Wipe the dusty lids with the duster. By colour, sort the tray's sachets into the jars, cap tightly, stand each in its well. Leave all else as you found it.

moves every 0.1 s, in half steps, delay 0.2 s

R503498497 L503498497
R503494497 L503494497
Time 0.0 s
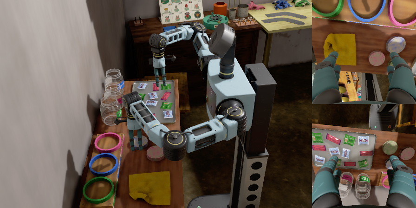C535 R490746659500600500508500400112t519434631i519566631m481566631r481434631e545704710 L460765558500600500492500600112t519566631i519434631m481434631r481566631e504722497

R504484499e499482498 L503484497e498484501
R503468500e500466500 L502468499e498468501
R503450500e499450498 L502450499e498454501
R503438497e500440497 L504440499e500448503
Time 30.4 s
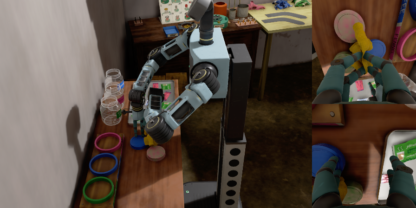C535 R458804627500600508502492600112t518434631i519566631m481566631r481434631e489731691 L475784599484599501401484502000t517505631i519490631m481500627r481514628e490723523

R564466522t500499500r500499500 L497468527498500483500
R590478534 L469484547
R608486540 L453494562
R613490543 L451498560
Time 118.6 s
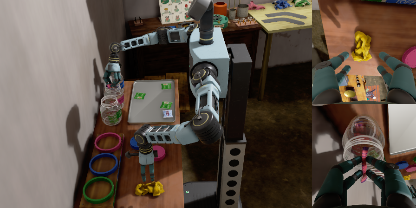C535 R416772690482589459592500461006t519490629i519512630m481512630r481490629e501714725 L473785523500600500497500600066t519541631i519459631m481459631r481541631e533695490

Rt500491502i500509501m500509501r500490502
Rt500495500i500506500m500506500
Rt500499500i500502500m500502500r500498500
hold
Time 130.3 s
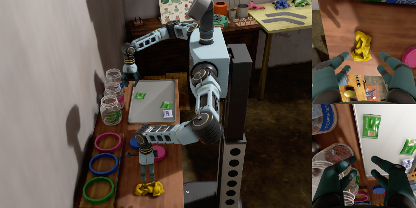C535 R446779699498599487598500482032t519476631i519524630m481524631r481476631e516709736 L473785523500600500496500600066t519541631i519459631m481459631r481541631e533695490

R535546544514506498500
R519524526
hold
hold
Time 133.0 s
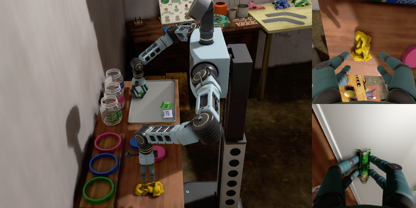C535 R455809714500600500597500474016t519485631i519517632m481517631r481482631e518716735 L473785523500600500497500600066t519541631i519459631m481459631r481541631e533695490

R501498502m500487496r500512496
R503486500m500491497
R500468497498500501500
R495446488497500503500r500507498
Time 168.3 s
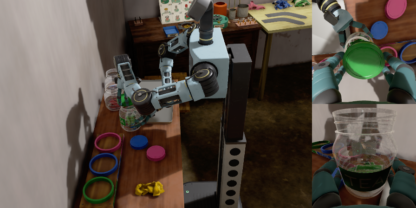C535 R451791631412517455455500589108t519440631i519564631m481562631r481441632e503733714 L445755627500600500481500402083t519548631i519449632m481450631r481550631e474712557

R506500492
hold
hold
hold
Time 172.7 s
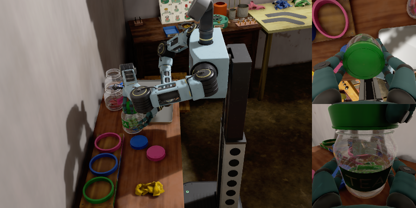C535 R453792627418517446445499583106t518441631i519564631m481562631r481442632e502732714 L450767626499600499529501596082t519548631i519450632m481450631r481550631e473706553

L505502496500632500500
L503502497500632500500
L503500497500632500500
L503500497502630499500
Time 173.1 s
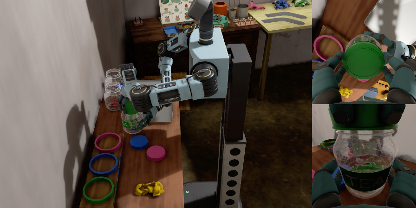C535 R454792627418518446445499583106t518441631i519564631m481562631r481442632e502732714 L450767625499600500592501539082t519548631i519450632m481450631r481550631e473704553

L503500497502632499500
L503502497500626497500
L503500497499592498500
L506500498499556498500
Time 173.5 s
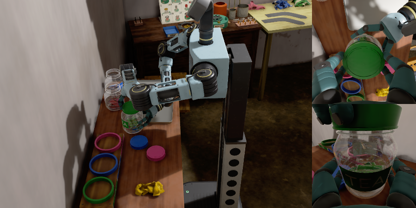C535 R453792627417518448447499585106t518442631i519564631m481562631r481443632e502732714 L450767625499600500597501474082t520547631i519450632m481450631r481550632e473703552

Li501556487m501554487r501447486
R502496496496476501500 Li501556487m501554487r501447486
Li502556487m502554487r502447486
Rr500554493 Li502556487m502554487r502447486
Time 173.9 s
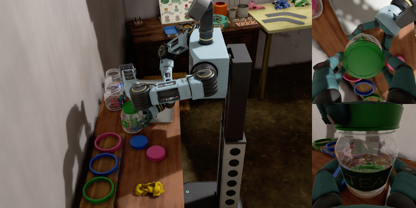C535 R453792628412519456455498589106t519444632i519566629m481564631r481445633e503735712 L450767626499600501590501456081t522546631i519449632m481450631r481548632e472702553

R500496497t500519502i500472505m500467504r500528501 Li502556487m502554487r502447486
Rt499500500i500499500m500501500r500499500 Li502556487m502554487r502447486
Rt500498500i500502500m500502500r500498500 Li502556487m502554487r502447486
Rt500496500i500503500m500503500r500496500 Li502556487m502554487r502447486
Rt500489497i500506498m500507497r500489497 Li503556487m503554487r503448486
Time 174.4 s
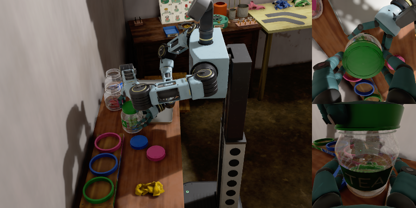C535 R454792628413519455454498589110t519442632i519568628m481567629r481443633e503735712 L450767626499600501589501454082t522546631i519449632m481450631r481548632e472702553

Rt500477489i500515491m500516490r500476488 Li503556488m503554487r503448487
Rt500476486m500515490r500474485 Li503555488m503554487r503448487
Rt500487491i500507495m500508494r500485490 Li503555488m503554487r503447487
Rt500498498i500500499m500501499r500496496 L503498497500504500500i503555488m503554487r503447487
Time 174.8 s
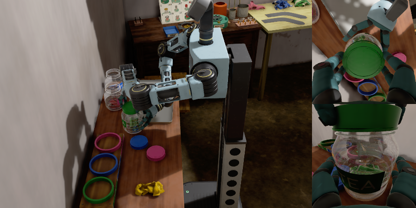C535 R453791627417517447446499584112t519425626i519579624m481578624r481427628e503733714 L450767625500600500585500447082t521547631i519449632m481450631r481549632e472702552

Rm500498501 Li503555488m503554487r503447487
Rt500501501i500498501m500498501r500502501 Li503555488m503554487r503447487
Li503555488m503554487r503447487
R508498503 L500496497i503555488m503554487r503447487
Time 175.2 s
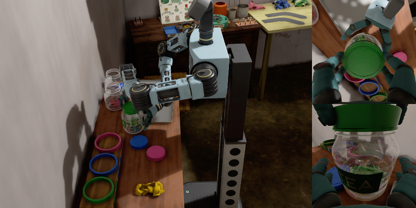C535 R453791627418517445445500583112t519418621i519582621m481582621r481419621e502732715 L450767625500600500583500445082t521547631i519449632m481450631r481549632e472702552

R522496510e502492509 L496490495i503555488m503554487r503447487
R540496529 L488482489500498500500i503555488m503554487r503447487
R559494547500504500500 L479474481500496500500i504555488m503554487r503447487
R556494568500510500500 L473472468500488500500i504555488m504554487r504448487
R534494586500518500500 L470474452500474500500i504555488m504554487r504448487
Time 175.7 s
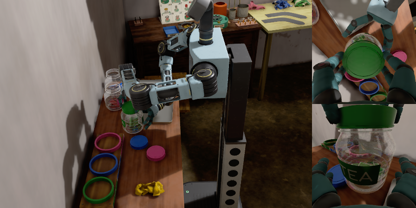C535 R456791629418517445444500583112t519419622i519581621m481581621r481419621e503731716 L449766625500600500583500445082t521547631i519449632m481450631r481549632e472701552

R505494601498526501500 L471482433498456501500i504555488m504554487r504448487
R479496610500534500500 L472488418498440501500i504555488m504554487r504448487
R464496615501540502500e523478530 L473494407500430500500i504555488m504554487r504448487
R458496617501542502500e519478526 L474496402500424500500i504555488m504554487r504448487
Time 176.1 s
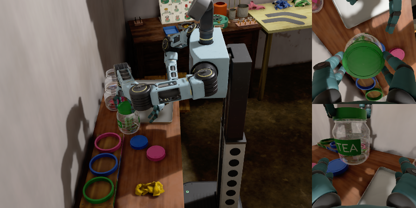C535 R462790646413518455454500589112t519419622i519581621m481581621r481419621e512727726 L443762616500600500592500461082t521547631i519449632m481450631r481549632e473699544

R455496617501542502500e517480523 L475496400500422500500i504555488m504554487r504448487
R455496617500542500500e517480520 L475496400500422500500i504555488m504554487r504448487
R455496617500542500500 L475496403500422500500i504555488m504554487r504448487
R459496615500540500500 L474498402498422501500i504555488m504554487r504448487
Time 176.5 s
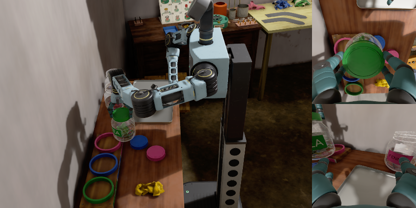C535 R455790664405518474473500596112t519419622i519581621m481581621r481419621e514724730 L439761601500600500600500499082t521547631i519449632m481450631r481549632e476699534

R464496599501534502500 L474498402498422501500i504555488m504554487r504448487
R471496577501528502500 L474498402498422501500i505555488m504554487r505448487
R483496548500518500500 L474496402500422500500i505555488m505554487r505448487
R492498525500510500500 L474496402500422500500i505555488m505554487r505448487
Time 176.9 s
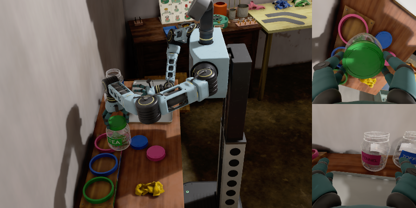C535 R448789684402518496496500600112t519419622i519581621m481581621r481419621e517721733 L434761585500600500590500544082t521547631i519449632m481450631r481549632e481699524

L476496402500422500500i505555487m505554486r505448486
L476498402497424500500i505555487m505554486r505448486
L475498403497424500500i505555487m505554487r505448487
L475496403498422501500t497466495i505555487m505554487r505448487
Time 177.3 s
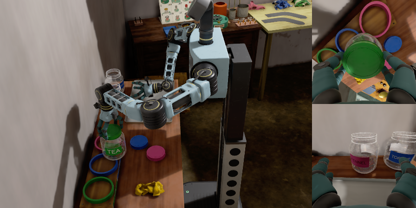C535 R445789691402518504504500600112t519419622i519581621m481581621r481419621e518720733 L429761568500600501560500580082t521547631i519449632m481450631r481549632e486698516

L474496402500422500500i505555487m505554487r505448487
L474496402500422500500i505555487m505554486r505448486
L474496402500422500500i505555487m505554486r505448486
L475496403498422501500i505555488m505554487r505448487
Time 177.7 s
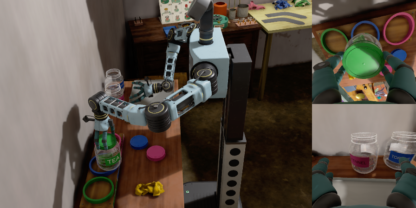C535 R445789691402518504504500600112t519419622i519581621m481581621r481419621e518720733 L425760551500600500517500599082t520547631i519449632m481450631r481549632e490698511

L475496403498424501500i505555487m505554487r505448487
L475496406498424501500i506555487m505554487r505448487
L476500410498428501500i506555487m506554486r506448486
L479506420498436501500t497465495i506555487m506554486r506448486
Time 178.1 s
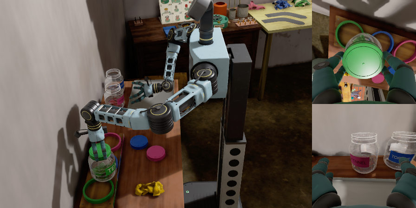C535 R445789691402518504504500600112t519419622i519581621m481581621r481419621e518720733 L420760534500600500470500596082t520547631i519449632m481450631r481549632e492698509

L485516439498452501500i506555487m506554486r506448486
L493528464498470501500i506555487m506554487r506448487
L498534483497484500500i506555487m506554487r506448487
L500536494i506555487m506554487r506448487
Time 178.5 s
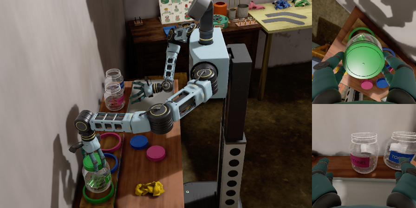C535 R445789691402518504504500600112t519419622i519581621m481581621r481419621e518720733 L415762519500600501434500575082t520547631i519449632m481450631r481549632e491699510

L502530499i506555487m506554486r506448486
L504524502i506555487m506554486r506448486
L504514502i506555487m506554487r506448487
Li506555487m506554487r506448487
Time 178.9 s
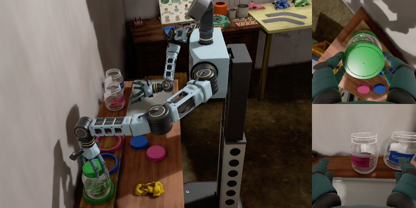C535 R445789691402518504504500600112t519419622i519581621m481581621r481419621e518720733 L415768517501600499431501572082t520547631i519449632m481450631r481549632e491702511

Li506556487m506554487r506448487
Li506556487m506554487r506448487
Li506556487m506554487r506448487
Li506555487m506554486r506448486
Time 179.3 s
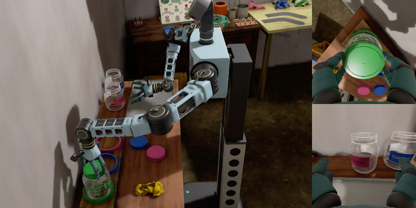C535 R445789691402517504504500600112t519419622i519581621m481581621r481419621e518720733 L415769517500600499431501572082t520547631i519449632m481450631r481549632e491702511

Lt498473498i505543494m505543494r505459493
Lt499491501i502515501m502515501r502486501
Lt500501500i500499500m500499500r500501500
Lt500503500i500497500m500497500r500503500
Lt500505500i500495500m500495500r500505500
Lt499515500i500488500m500488500r500513500
Lt498514499i500487499m500487499r500513499
Lt498508500i500494500m500494500r500507500
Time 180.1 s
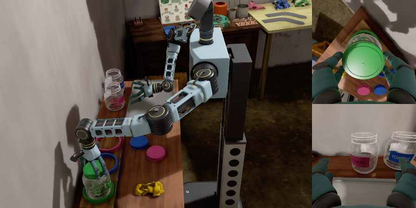C535 R445789691402518504504500600112t519419622i519581621m481581621r481419621e518720733 L415769517500600499431501572092t521552631i519444631m481445631r481553632e491702511

L503496500t499501500i500501500
L503484500m500502500r500499500
L505472503501498502500t500499500i500503500m500502500
L519458516501488502500
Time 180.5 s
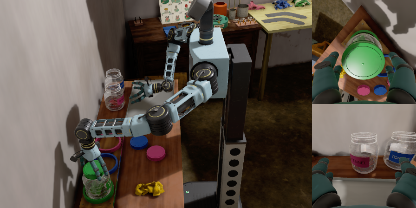C535 R445789691402518504504500600112t519419622i519581621m481581621r481419621e518720733 L415769517500600499431501572110t519563631i519437631m481437631r481562632e491702511

L536454533500478500500
L561462553500460500500
L580478571500446500500
L593490584502436499500
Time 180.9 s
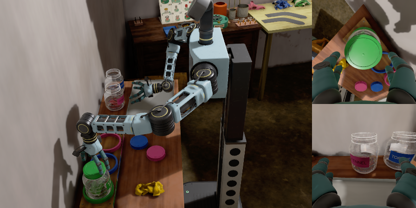C535 R445789691402518504504500600112t519419622i519581621m481581621r481419621e518720733 L418763521500600499425500566108t519562631i519438631m481438631r481562631e493700508

L598496590502432499500
L599500591503430497500
L599504591503428497500e527498482
L598516590502428496500e515496490
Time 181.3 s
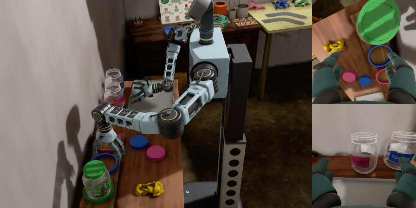C535 R445789691402517504504500600112t519419622i519581621m481581621r481419621e518720733 L433761535499600499406499534108t519562631i519438631m481438631r481562631e501699502

L595530587500430497500e507506496
L592548582502430499500e501516502
L587562581502430499500
L586570579502428499500
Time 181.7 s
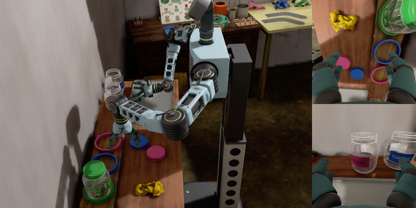C535 R445789691402517504504500600112t519419622i519581621m481581621r481419621e518720733 L449764550500600499400499493108t519562631i519438631m481438631r481562631e505698499

L585572577502430499500
L583574576502430499500
L583572576503430500500
L582570574503432500500
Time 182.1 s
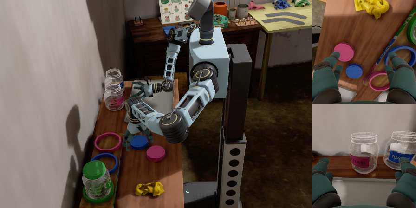C535 R445789691402518504504500600112t519419622i519581621m481581621r481419621e518720733 L463776563500600499412499453108t519562631i519438631m481438631r481562631e504703501

L578566570503436500500
L564554556502448499500
L545538540502462499500
R502498499 L525520523502478499500
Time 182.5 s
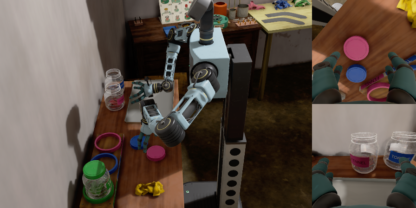C535 R445789691402518504504500600112t519419622i519581621m481581621r481419621e518720733 L477788576500600500437500422108t519562631i519438631m481438631r481562631e500712505

hold
L506502500
hold
hold
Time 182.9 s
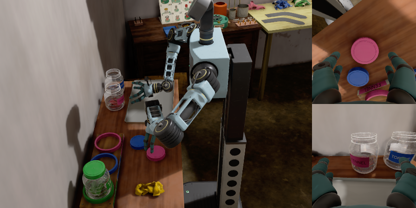C535 R445789691402518504504500600112t519419622i519581621m481581621r481419621e518720733 L481792580501600500448500415108t519562631i519438631m481438631r481562631e499717509

hold
R492510499t500504503i500495504m500495504r500505504 L502514499
R477522501 L500530497e495506507
R456538501t500505503 L500550497
R439548502t500507504i500492504m500492504r500508504 L500564497
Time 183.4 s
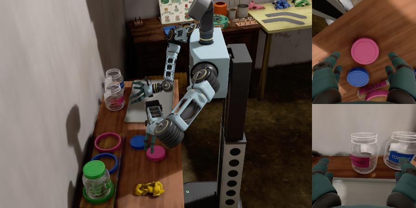C535 R445789691402517504504500600112t519419622i519580622m481580622r481420622e518721733 L481793580501600500448501415108t519562631i519438631m481438631r481562631e499717509

R427544504t500502500i500499500m500499500r500501500e456528458 L500566497
R426532503t500499500 L502558496
R428518501t500498499 L502542499500500503500
R433510502 L504528499
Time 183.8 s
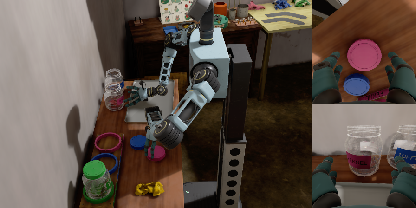C535 R435797691402517504504500600112t519426626i519574626m481574626r481427626e512725728 L481803580501600500448501415108t519562631i519438631m481438631r481562631e499720511

R447506503
R463504503 L503506500
R480502501
hold
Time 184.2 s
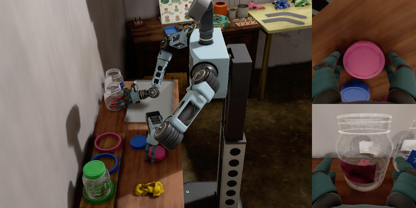C535 R423800692402517504504500600112t519424625i519576625m481576625r481424625e507728722 L481809579500600500448500415108t519562631i519438631m481438631r481562631e499723512

hold
hold
Rt500506504i500496503m500496503r500504503 Lt500494500i500506500m500506500r500495500
Rt500512506i500490506m500490506r500510506 Lt500488500i500512500m500512500r500489500
Rt500512505i500490506m500490506r500510506 Lt500488500m500512500r500489500
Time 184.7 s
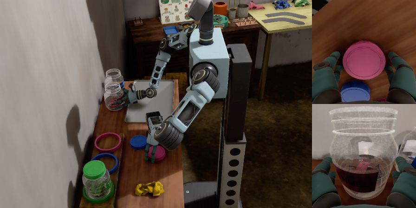C535 R420800692402517504504500600112t519424625i519576625m481576625r481424625e506728721 L481809580500600500448500415108t519562631i519438631m481438631r481562631e499723512

Rt500512503i500489504m500489504r500511504 Lt500489500i500511500m500511500r500489500
Rt500503501i500501500m500489502r500511502 Lt500499500i500511500m500499500r500490500
Rt500500501i500502499m500495501r500507501 Lt500496501i500507501m500507501r500495501
Rt500503501i500501500r500501500 Lt500486501i500520501m500523501r500482501
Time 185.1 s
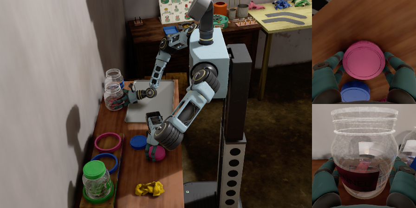C535 R420800692402518504504500600112t519435630i519568630m481567630r481434630e506728721 L481809580500600500448500415087t519551631i519448631m481448631r481552631e499723512

Rt500513503i500485505m500484505r500513504 Lt500477499i500533498m500537497r500468498
Rt500523504i500470507m500469506r500528505 Lt500475499i500537497m500538497r500464497
Rt500528503i500460506m500457504r500539503
R502496499 L502496499m500537496
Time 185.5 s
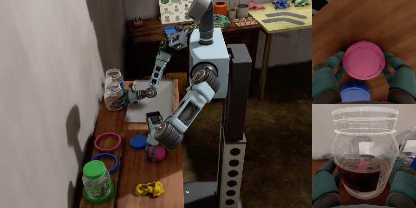C535 R420800692402517504504500600112t519437631i519568630m481565630r481438631e506728721 L481809580500600500448500415084t519550631i519450631m481449631r481550632e499723512

R502488499i500464505 L502486499
R504478499 L500470500
R516464500 L493442504500496500500
R530454498 L484416506500494500500
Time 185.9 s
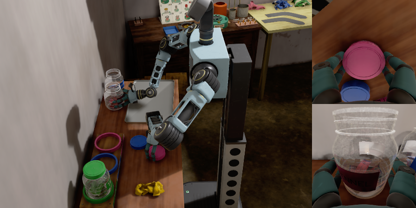C535 R420799692402518504504500600109t519440631i519565630m481563631r481441632e506728721 L481808580500600500448500415083t519549631i519450631m481449631r481550632e499723512

R556458497 L471394512500492500500e480458496
R580470492 L459384517500490500500
R589484474498494501500 L450378519500486500500
R586492453498488501500 L446376520499484498500
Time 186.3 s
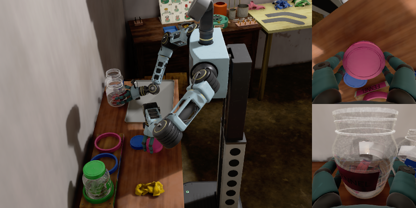C535 R426793691402518504504500600109t519440631i519565630m481562631r481441632e509724726 L477793581500600500451500413083t519549631i519450631m481449631r481550632e498718510

R568496423500478503500e504506499 L444374521499484498500
R552498398501470502500e488512486 L444376524500486500500
R538500381501466502500 L445386531500486500500
R532500375500464500500 L446400544500486500500
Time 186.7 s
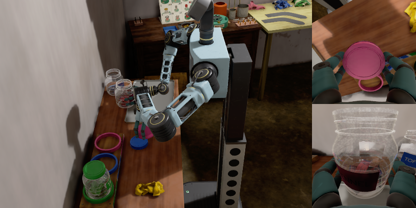C535 R440791682402518496496500600109t519440631i519565630m481562631r481441632e513723730 L468772585500600500459500409083t519549631i519450631m481449631r481550632e493711512

R531498373500462500500 L448428571500484500500
R531498373500462500500 L450456595500484500500
R531498373500462500500e469518464 L453478617500484500500e439492613
R531500373500462500500e465518459 L453490627501486502500
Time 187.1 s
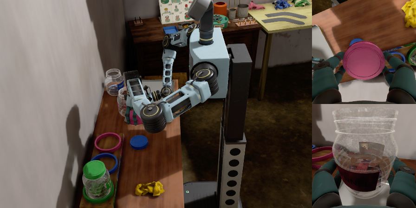C535 R446791658405517473473499596109t519440631i519565630m481562631r481441632e509727724 L457756596500600500468500405083t519549631i519450631m481449631r481550632e482705524

R531498376500464500500e465516456 L453496627501486502500
R529498383500466500500e468516456 L458498620501486502500
R524498405500472500500 L465498598501488502500
R518498432500478500500 L476500570503492503500
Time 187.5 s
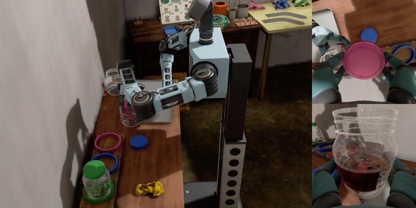C535 R451791639412517456455499589109t519440631i519565630m481562631r481441632e505729719 L449755615501600499475500403083t519549631i519450631m481449631r481550632e475704540

R510498460 L487500540
hold
R503498492
hold
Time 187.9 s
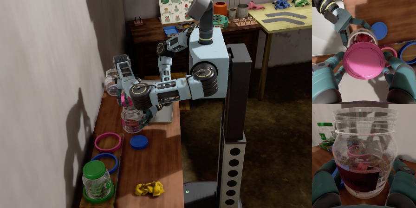C535 R453791627418517446445499584109t519440631i519565630m481562631r481441632e501731714 L445755626501600500480500402083t519549631i519450631m481449631r481550632e473703555

hold
hold
hold
L515504495
L525508492
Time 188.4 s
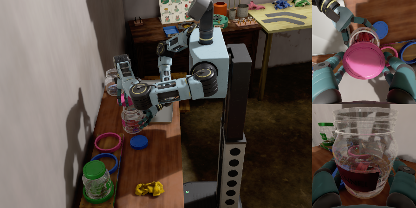C535 R453791627418518446445500583109t519440631i519565630m481562631r481441632e501731714 L445755627500600500480500402083t519549631i519450631m481449631r481550632e473704555

L532512491
L530514492
L525516495
L515518495
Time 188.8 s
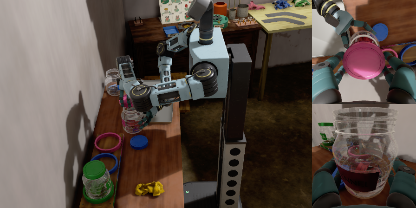C535 R453791627418518446445500583109t519440631i519565630m481562631r481441632e501731714 L448756626500600500480500402083t519549631i519450631m481449631r481550632e473704553

L507522496
L504524499
L503526500
L502528499
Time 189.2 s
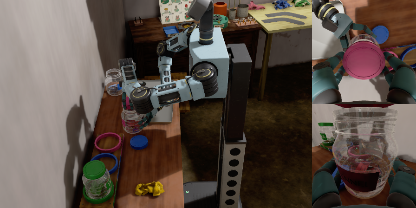C535 R453791627418518446445500583109t519440631i519565630m481562631r481441632e501731714 L450760625500600500480500402083t519549631i519450631m481449631r481550632e473706552

L503528497
L503528497
L503520497
hold
